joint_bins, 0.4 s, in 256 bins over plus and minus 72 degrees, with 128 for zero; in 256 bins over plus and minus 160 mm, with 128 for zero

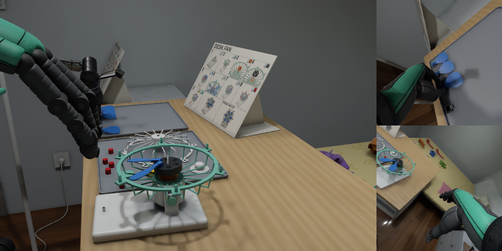R joints 105 79 -50 126 -80 90 -154, 420 -239 322, 0 0 -100, 91 42 0, 96, tips 15 -12 123, 21 106 124, 4 106 125, -13 107 122, -28 104 102. L joints 99 122 -102 97 52 -72 93, 207 747 26, 0 -1 -100, 28 -96 1, 0, tips 15 -37 124, 16 -58 125, 7 -43 68, -10 -40 60, -21 -40 54. Torso joints 160. Base. Camera 574 -510 442, -2 94 -34, 100 2 -1

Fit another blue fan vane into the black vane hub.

128 128 128 128 128 128 128 255 128 128 128 128 128 128 128 128 128 128 128 128 128 128 128 127 131 135 135 129 123 126 0 128 128 128 128 128 128 128 128 127 128 128 128 128 127 126 128 128 128 128
